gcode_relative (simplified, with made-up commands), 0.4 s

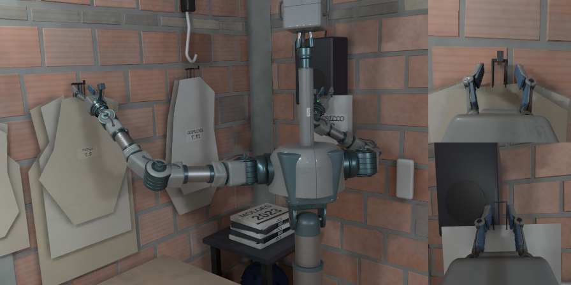R 454 -229 1651, 62 -54 57, -66 -76 0, 31. L 236 871 1728, 60 56 57, 68 -73 -1, 62. Base. Camera -1569 441 1775, 98 -6 -17, -7 -100 -5

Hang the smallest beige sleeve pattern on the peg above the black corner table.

T1 G91 G1 X0.0 Y0.0 Z0.0 A0.0 B0.0 C0.0 S0.0
T2 G91 G1 X-0.1 Y-0.3 Z0.1 A0.0 B0.0 C0.0 S22.0
